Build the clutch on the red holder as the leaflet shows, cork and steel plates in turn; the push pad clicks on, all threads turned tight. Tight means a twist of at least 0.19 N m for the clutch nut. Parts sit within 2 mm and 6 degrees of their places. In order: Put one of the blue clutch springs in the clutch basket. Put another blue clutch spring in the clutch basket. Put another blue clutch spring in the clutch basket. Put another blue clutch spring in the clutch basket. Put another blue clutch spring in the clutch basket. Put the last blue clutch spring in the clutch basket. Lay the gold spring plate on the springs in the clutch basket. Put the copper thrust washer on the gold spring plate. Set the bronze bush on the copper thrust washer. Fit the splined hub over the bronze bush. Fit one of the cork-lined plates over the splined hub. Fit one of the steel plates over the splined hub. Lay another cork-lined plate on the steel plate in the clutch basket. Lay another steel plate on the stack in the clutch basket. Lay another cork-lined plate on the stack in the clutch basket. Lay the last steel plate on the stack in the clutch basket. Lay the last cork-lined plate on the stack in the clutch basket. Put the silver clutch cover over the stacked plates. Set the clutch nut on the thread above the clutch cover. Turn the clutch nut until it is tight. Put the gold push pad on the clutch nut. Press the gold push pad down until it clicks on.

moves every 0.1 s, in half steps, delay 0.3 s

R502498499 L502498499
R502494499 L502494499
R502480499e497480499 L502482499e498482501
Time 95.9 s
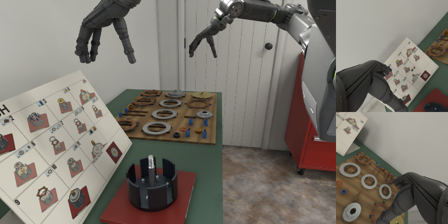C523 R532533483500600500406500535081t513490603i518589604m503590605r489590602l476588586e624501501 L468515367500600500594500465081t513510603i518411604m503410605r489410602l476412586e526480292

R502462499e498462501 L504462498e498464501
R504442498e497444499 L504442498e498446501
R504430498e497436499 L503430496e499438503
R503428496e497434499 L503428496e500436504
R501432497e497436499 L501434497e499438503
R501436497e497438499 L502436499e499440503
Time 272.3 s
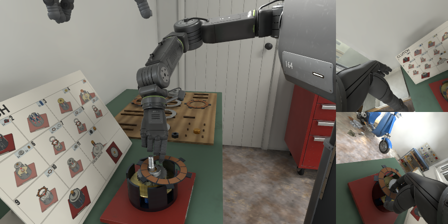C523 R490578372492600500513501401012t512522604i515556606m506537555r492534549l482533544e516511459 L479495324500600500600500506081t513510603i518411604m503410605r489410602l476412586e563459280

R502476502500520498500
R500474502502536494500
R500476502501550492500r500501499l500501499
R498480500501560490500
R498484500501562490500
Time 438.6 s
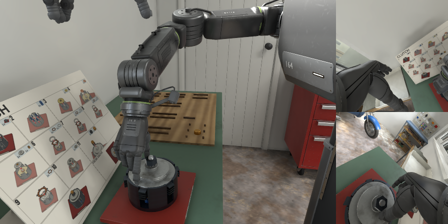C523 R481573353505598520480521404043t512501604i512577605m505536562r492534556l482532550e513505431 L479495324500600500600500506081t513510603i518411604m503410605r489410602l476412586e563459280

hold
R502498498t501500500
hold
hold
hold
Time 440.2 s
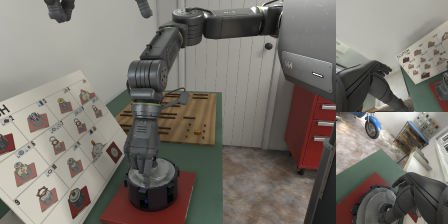C523 R488573351504598520480521404049t513496604i512577605m505536562r492534556l482532550e513504432 L479495325500600500600500506081t513510603i518411604m503410605r489410602l476412586e563459280

R459500517
R472502538t492503500
R489502549t490499500
R513502547t491494499
R534502538t492487499
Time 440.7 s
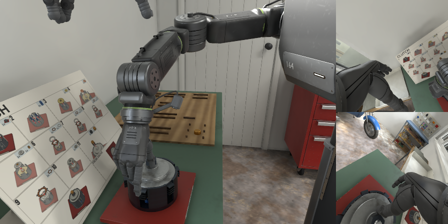C523 R482573346505598520480521404037t521508605i512577605m505536562r492534556l482532550e514508426 L479495324500600500600500506081t513510603i518411604m503410605r489410602l476412586e563459280

R547500515t498485499
R550498491t504486499
R534496468t507492500
R515498457t509497501
R489498459t508501501
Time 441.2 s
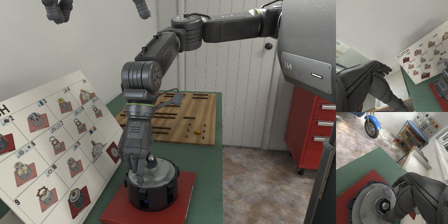C523 R485574353505598520480521404044t504500603i512577605m505536562r492534556l482532550e513508433 L479495325500600500600500506081t513510603i518411604m503410605r489410602l476412586e563459280

R470500470t504505501
R459500491t500508501e508526475
R459500515t496509501
R470500538t492508501
R487502551
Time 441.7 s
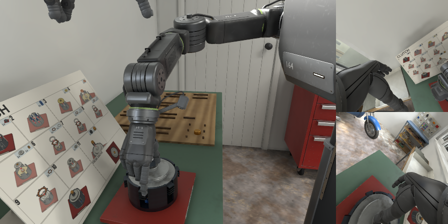C523 R485574346505598520480521404051t521494603i512577605m505536562r492534556l482532550e514509427 L479495324500600500600500506081t513510603i518411604m503410605r489410602l476412586e563459280

R511504549t487497500
R533504540t488489499
R545504521t490482499
R550502499t499478499
R538498474t507483500
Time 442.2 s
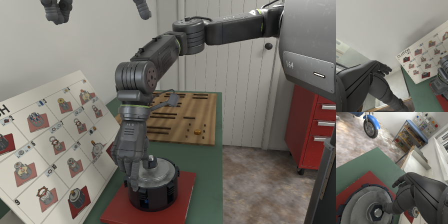C523 R482574350505598520480521404026t512519604i512577605m505536562r492534556l482532550e514511430 L479495324500600500600500506081t513510603i518411604m503410605r489410602l476412586e563458280

R519498457t512492500
R491500456t512499501
R472500466t509505501
R459500489t504509501e508522473
R457500515t499510501e504522494
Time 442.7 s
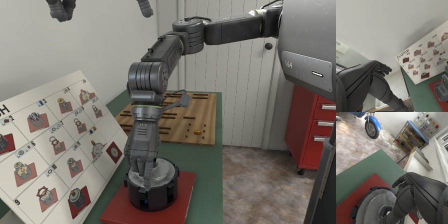C523 R488574349505598520480521404053t510491602i512577605m505536562r492534556l482532550e514510432 L480494325500600500600500506081t513510603i518411604m503410605r489410602l476412586e563459280

R470500538t493507501
R489502551t491503501
R511502549
R531504540t489489500
R541508522t490481500
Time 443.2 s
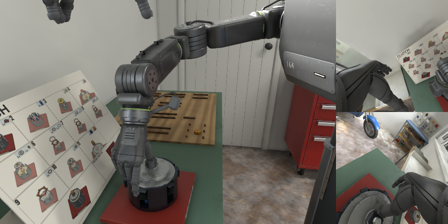C523 R482574347505598520480521404034t524510603i512577605m505536562r492534556l482532550e515513427 L479495324500600500600500506081t513510603i518411604m503410605r489410602l476412586e563459280

R542510503t491474500
R531510486t496468500
R515510477t501465499
R491510477t502467498
R469504482t499476496
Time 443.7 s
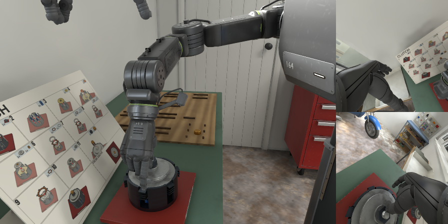C523 R486573349505598521480521404022t509522601i512577605m505536562r492534556l482532550e514513433 L479495323500600500600500506081t513510603i518411604m503410605r489410602l476412586e563458280

R458500497t497489497
R457498515t495498498
R470498534e497496518
R485496547t486501501
R505498546t483500501
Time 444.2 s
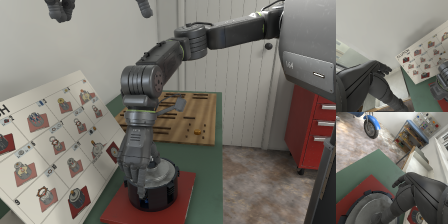C523 R485575346505598520480521404055t524489601i512577605m505536562r492534556l482532550e515515427 L479495325500600500600500506081t513510603i518411604m503410605r489410602l476412586e563459280

R521500541t480498501
R524500531t483502501
R523498523t489506502
Rt497509504
Rt501509504
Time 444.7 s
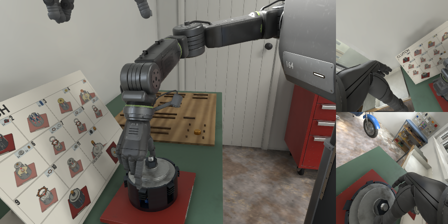C523 R483575353504598520479520404054t516490600i512577605m505536562r492534556l482532550e514514433 L479495325500600500600500506081t513510603i518411604m503410605r489410602l476412586e563459280

hold
hold
Rt501502500
hold
hold
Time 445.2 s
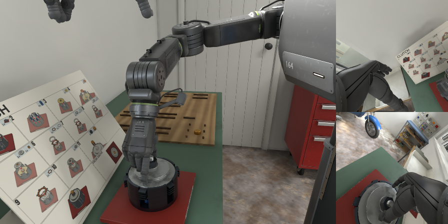C523 R486575355504598520480521404044t512500604i512577605m505536562r492534556l482532550e513513437 L479495324500600500600500506081t513510603i518411604m503410605r489410602l476412586e563459280

hold
hold
R502496502
hold
hold
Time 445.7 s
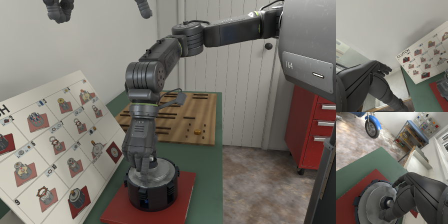C523 R485575355505598520480521404043t512501604i512577605m505536562r492534556l482532550e513513437 L479495324500600500600500506081t513510603i518411604m503410605r489410602l476412586e563459280

R502496502
hold
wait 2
R511498485
R520498471
R519498457
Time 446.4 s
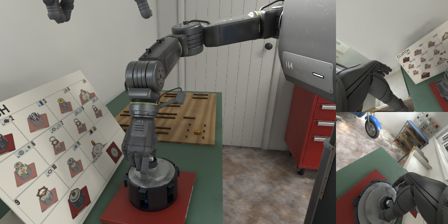C523 R485574355505598520480521404043t512501604i512577605m505536562r492534556l482532550e513513437 L479495324500600500600500506081t513510603i518411604m503410605r489410602l476412586e563459280

R507500453
R488500461
R470500472t498506501
R459498493t496507501
R459498515t494506501
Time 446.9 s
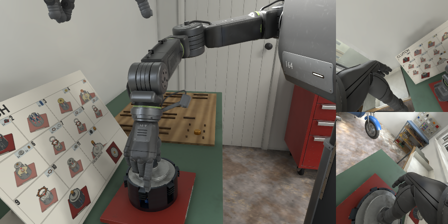C523 R488574349505598520480521404048t515496604i512577605m505536562r492534556l482532550e514513432 L479495325500600500600500506081t513510603i518411604m503410605r489410602l476412586e563459280

R472500536t489503500
R489502549t490498499e494496536
R515500545t492494499
R532500536t496490499
R545500511t501489499
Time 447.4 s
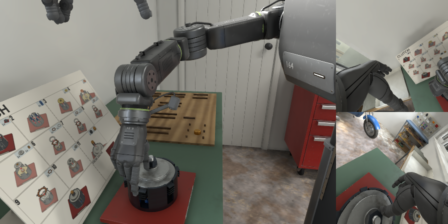C523 R481574348505598520480521404034t513511605i512577605m505536562r492534556l482532550e515515427 L479495324500600500600500506081t513510603i518411604m503410605r489410602l476412586e563459280

R543498489t505490500
R530498470t508494500
R513498459t510499501
R491498460t509504501
R472498470t504508501
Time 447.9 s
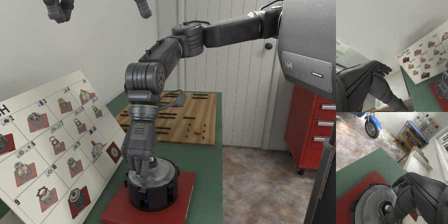C523 R486575352504598520480520404047t503498603i512577605m505536562r492534556l482532550e514513434 L479495325500600500600500506081t513510603i518411604m503410605r489410602l476412586e563459280

R461500490t500509501
R459500515t497508501
R472500536t491506501
R487500549t488502500
R511502547t486495500e495494548
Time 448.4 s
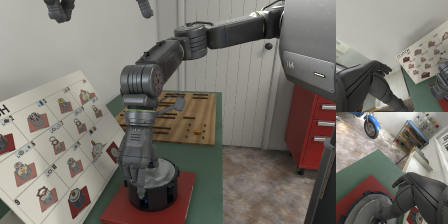C523 R484574346505598520480521404044t523500604i512577605m505536562r492534556l482532550e515514427 L480495324500600500600500506081t513510603i518411604m503410605r489410602l476412586e563459280

R528502538t489488499e495492542
R541504519t492481499
R544504501t498475499
R533502484t504470500
R518502473t513467500
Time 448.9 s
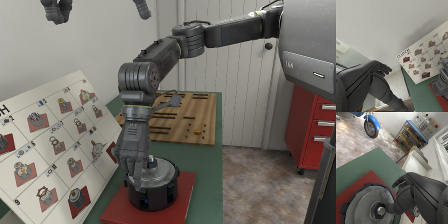C523 R483574351504598520480521404022t507522603i512577605m505536562r492534556l482532550e514514432 L479495324500600500600500506081t513510603i518411604m503410605r489410602l476412586e563458280

R500500474t519467500
R483500481t525471499
R472498500t525477498
R471498518
R482498535t519486497
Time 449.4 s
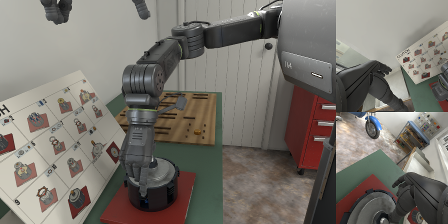C523 R485575347504598521482521404039t495505602i512577605m505536562r492534556l482532550e514513430 L479495324500600500600500506081t513510603i518411604m503410605r489410602l476412586e563458280

R499498546t514489497
R519500547
R536500538t509488497e495492542
R547500513t507489497
R543498489t501499500
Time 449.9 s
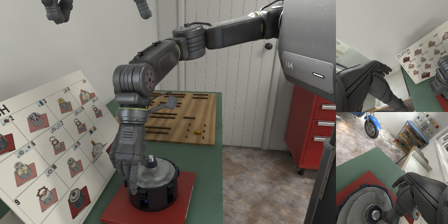C523 R481575349504598520481521404042t509502603i512577605m505536562r492534556l482532550e514515429 L479495324500600500600500506081t513510603i518411604m503410605r489410602l476412586e563458280

R526498468t497507503
R507500459t498510504
R486500465
R471498478t498506501
R462498496t495507501
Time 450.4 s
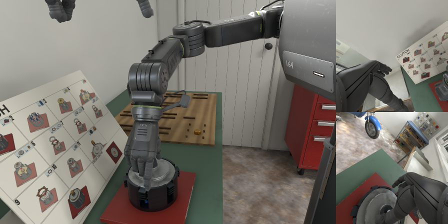C523 R487575350504598520480521404050t515494603i512577605m505536562r492534556l482532550e514513433 L479495324500600500600500506081t513510603i518411604m503410605r489410602l476412586e563459280

R461498516t492507501
R470496530t487509501
R483498541t481509501
R503500542t477507501
R517502541t475504501e495494546
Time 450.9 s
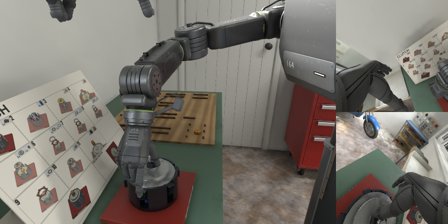C523 R483575347505598520479520404047t531497603i512577605m505536562r492534556l482532550e515515427 L480494324500600500600500506081t513510603i518411604m503410605r489410602l476412586e563459280

R518504537t472499501e496494540
R512506535t472493500e498494534
R504506530t472487499
Rt470484497
Rt472489495
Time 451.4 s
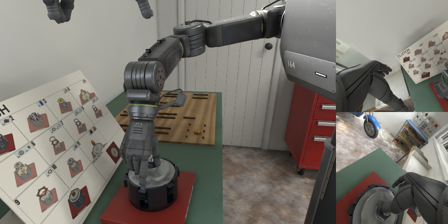C523 R486574351505598520479521404029t526516604i512577605m505536562r492534556l482532550e514513433 L480495324500600500600500506081t513510603i518411604m503410605r489410602l476412586e563458280

R500500504t493496498
Rt512500502
Rt517502503
hold
Rt506502501
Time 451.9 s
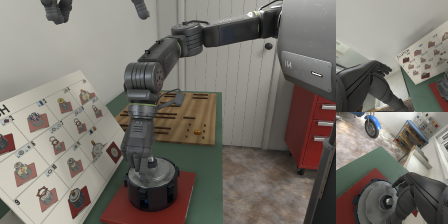C523 R485575355505598520480521404046t496498601i512577605m505536562r492534556l482532550e514513437 L478495325500600500600500506081t513510603i518411604m503410605r489410602l476412586e563458280

R500498506498498500500t502507501i500494500
R500498506498494500500t501512500i500488500
R502496506496486502500t501512500i501488500
R504494508494478502500t500499500i500499500
R507494510494472500500t500506500i501492500r500500499l500501499
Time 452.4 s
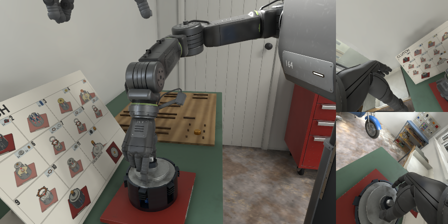C523 R485575355504598520481520404039t512504604i512574605m505536562r492534556l482532550e514513437 L479495324500600500600500506081t513510603i518411604m503410605r489410602l476412586e563458280

R507494512492468500500t501518498i502480497m500500498r500500497l500500498
R505494514492466500500t501517499i502482498m500500497l500500498
R505494514492466500500t502515498i502483497r500500497l500500498
R505494514492466500500t501515498i502481497m500500497l500500498
R505492516492466499500t501515498i502479497r500500498
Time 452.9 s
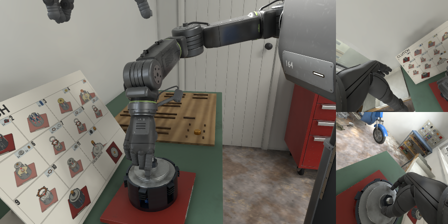C523 R486574356501599517494517402029t512510604i512568605m505536561r492534554l482533549e514515439 L479495324500600500600500506081t513510603i518411604m503410605r489410602l476412586e563458280

R505492516494470498500t501518497i503474495m500500497r500500498l501501498
R505494510494474498500t499499500i499509502m500500502r500500502l500500502
R504496504496482500500t500501500i500500501m500500505r500500504l500500504
Rt500512497i501488497m500500503r500501502l500500502
Rt502526491i503475490m500501498r500501499l500501499
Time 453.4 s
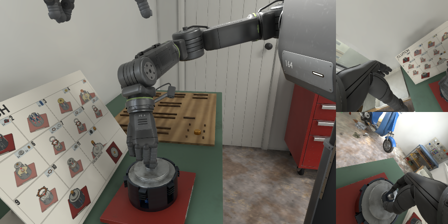C523 R486573358498599511518511402012t513521604i514554604m505536557r492534551l482533546e514517441 L479495325500600500600500506081t513510603i518411604m503410605r489410602l476412586e563458280

R502498504500498500500t503528490i504476489m500500497
R502498504500506500500t503528489i502475488m500500497r500500498l501500498
R504498504500518500500m500500497r500500498l501500498
R500498502500540500500r500500498e497484518
R500498502500564500500t505527489m500500498r500500498l500500498
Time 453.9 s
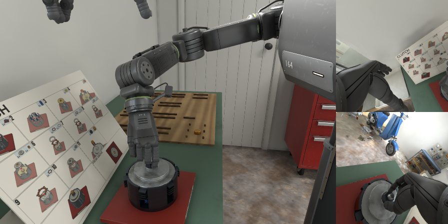C523 R486573358497600509524510403010t512522604i515553604m505536558r492534552l482534547e514518441 L479495324500600500600500506081t513510603i518411604m503410605r489410602l476412586e563458280

R500498502500584500500
R500498502500594500500m500501498r500500498l500500498
R502498502500598498500
R502498502500600498500
R502498504500600498500t506524491i502478490r499501499l500501499
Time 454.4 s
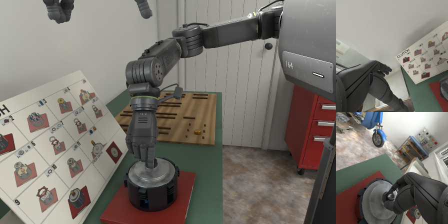C523 R486573358501599510490510401010t512522604i515553605m505537555r492534549l482534545e514515445 L479495324500600500600500506081t513510603i518411604m503410605r489410602l476412586e563459280

R502498504500602500500t506526490i502476489
R502498504498592500500t507527489i502474488
R502498504500576500500r500501499
R502498504500554500500t510527489
hold
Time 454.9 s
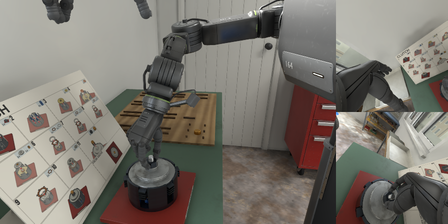C523 R486573358508599507431511428010t510523604i517554605m505538553r491535548l482535543e514512446 L479495324500600500600500506081t513510603i518411604m503410605r489410602l476412586e563459280

R498498506502516500500
R498498506502508500500t513527489r500501500
Re500494496
hold
hold
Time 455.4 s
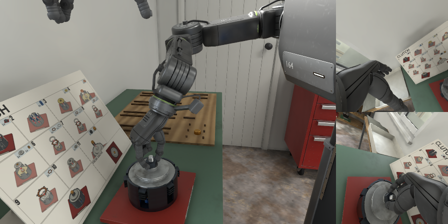C523 R486573358509600504414510450010t508523603i517553605m505538553r492536547l482535543e514513443 L479495324500600500600500506081t513510603i518411604m503410605r489410602l476412586e563459280

Rt514527488i501474487
Rt506515496i500486495
Rt495500500i502500500
Rt493499499i502501500
Rt494499499i501501500
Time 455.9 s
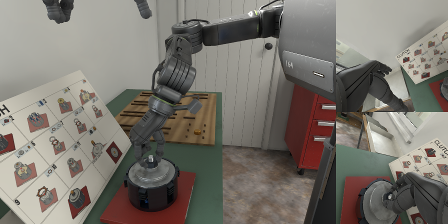C523 R486573358509600504413510452010t516523604i514553605m505538553r492536547l482535543e513512443 L479495324500600500600500506081t513510603i518411604m503410605r489410602l476412586e563458280

Rt497499500i501501500
Rt499498500i501501500
Rt501493500i499507500m500499503r500498502l500500502
Rt502495500i497508500m500499506r500499502l500499502
Rt503497501i497505500m500499506r500498505l500498505
Ri497501500m500500505r500500504l500499503
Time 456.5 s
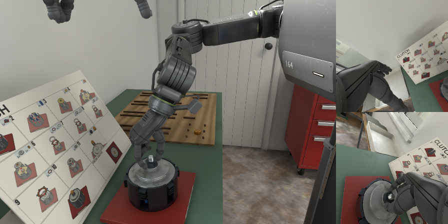C523 R486573358509599505413510452015t509520604i517557605m505538553r492536547l482535543e513512442 L479495324500600500600500506081t513510603i518411604m503410605r489410602l476412586e563458280

R502496502m500500504r500500503l500500502
R502492502r500500502l500500501
R502484502l500500501
R504474502r500500502l500500501
R502470504l501500501
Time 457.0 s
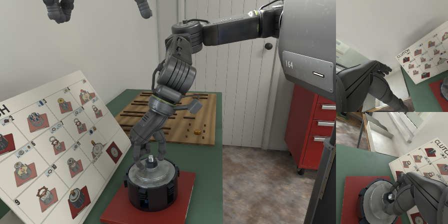C523 R486573358509599505413510452022t512515605i513564605m505536561r492535552l482533547e513512442 L479495324500600500600500506081t513510603i518411604m503410605r489410602l476412586e563458280

R502472504l501500501
R502480502r500499501
R502488502l500500501
hold
hold
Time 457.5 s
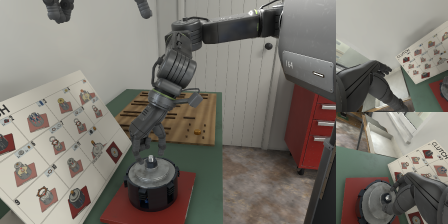C523 R486569358509599505413510452022t512515605i513563605m505536562r492534555l482533549e513510443 L479495324500600500600500506081t513510603i518411604m503410605r489410602l476412586e563458280

hold
R502498502500480500500t501502500i500499500
R502498502500458500500
R502500502500424500500t500501500e502496526
R502500504500398500500
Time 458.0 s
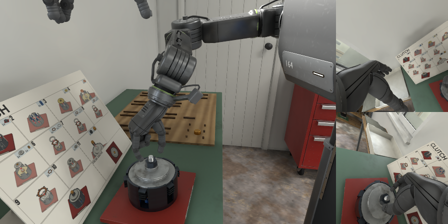C523 R486567358509599505413510452022t512515605i513563605m505536562r492534556l482533550e513510443 L479495324500600500600500506081t513510603i518411604m503410605r489410602l476412586e563458280

R502500504500380500500
R500500502498378500500
R500510500496400500500
R502520500496430502500
R502526500496460502500
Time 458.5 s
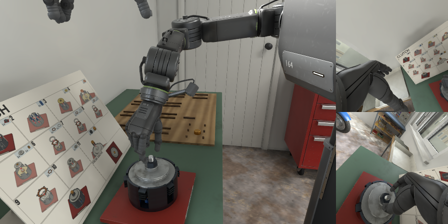C523 R486568359506599511453512413020t513516605i513563605m505536562r492534556l482533550e513509446 L479495324500600500600500506081t513510603i518411604m503410605r489410602l476412586e563458280

R502524502t500503500i500497500
R502516502t500505500i500495500
R502510504500498500500t500505500i500495500
Rt500505500i500495500
Rt500505500i500495500
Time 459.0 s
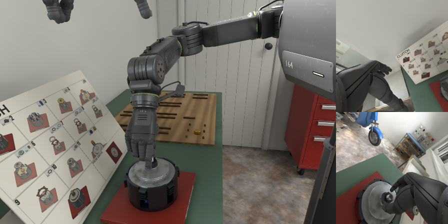C523 R486572358501600510490510401018t513518605i513561605m505536562r492534556l482533550e514514445 L479495324500600500600500506081t513510603i518411604m503410605r489410602l476412586e563458280

Rt500500499i500495500
Rt500505499i500495499
Rt501517495i502484495m500500498r500501498l500500499
Rt503527490i504475489m500500497r500500497l500500498
Rt503530487i505473487l501500498
R502498502500502500500t503530488i504472487m500500497r500500498l501501498
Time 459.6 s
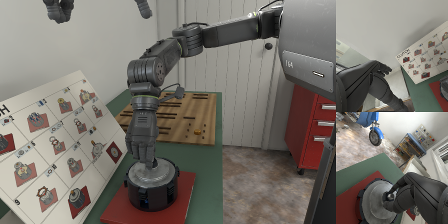C523 R486573358501599510490510401011t512522605i513555606m505536562r492534555l482533550e514515445 L479495324500600500600500506081t513510603i518411604m503410605r489410602l476412586e563458280

R504498502500516500500r500500498l501501498
R502498502500536500500m500500497r500500498l500500498e496482502
R502498502500562500500t504530487i504473487r500500498l500500498
R502498502500586500500
R502498502500602500500m500500498r500500498l500500498
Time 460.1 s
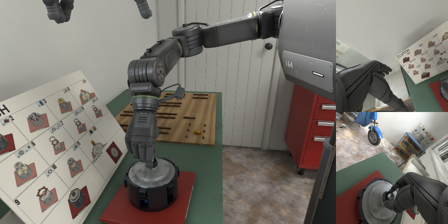C523 R486573359502599510486510401009t512523604i514554605m505536558r492534552l483534546e514515445 L479495324500600500600500506081t513510603i518411604m503410605r489410602l476412586e563458280

R500498504500606500500
R498498504500596500500t511530488m500500498r500501498l500501498
R498498506500578500500
R498498506500552502500t517530488m500501498
hold
